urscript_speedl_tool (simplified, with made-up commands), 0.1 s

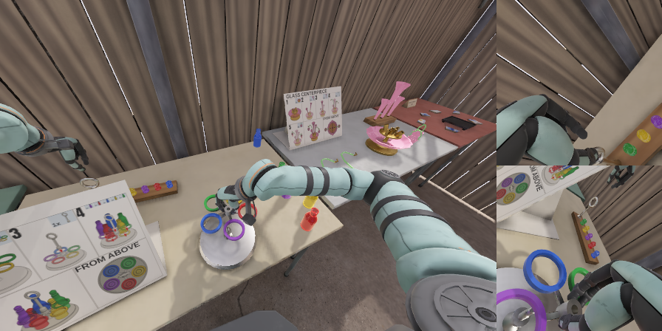R -41 444 278, 0 100 1, -90 -1 44, 17, tips 13 23 105, 19 52 105, 5 54 105. L -460 347 351, 1 100 -1, 33 -1 -94, 7, tips 13 -25 104, 13 -53 105, 5 -36 61. Base. Head -18 35. Camera 571, 3 68 73, 100 -5 0

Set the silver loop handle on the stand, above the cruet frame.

right: speedl(in_tool([0.077, -0.033, 0.024, 0.01, 0.01, -0.13]), a=5)
right: rq_move(249)
right: set_thumb([-0.016, 0.001, -0.005])
right: set_index([0.000, 0.000, 0.000])
right: set_middle([0.000, 0.000, 0.000])
left: speedl(in_tool([-0.121, -0.096, 0.131, 0.01, -0.02, -0.04]), a=5)
left: rq_move(217)
left: set_thumb([0.000, 0.000, 0.000])
left: set_index([0.000, 0.000, 0.000])
left: set_middle([0.000, 0.000, 0.000])
set_base([0.000, 0.000, 0.00])
set_head([0.00, 0.00])
